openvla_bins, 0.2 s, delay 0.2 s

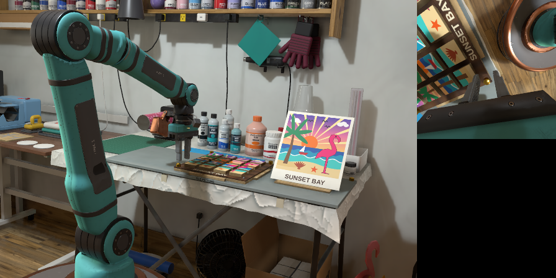R -93 63 1563, -3 99 17, -67 11 -74, 30. Camera 440, 5 -98 -19

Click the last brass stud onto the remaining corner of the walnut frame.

164 135 103 112 200 140 70
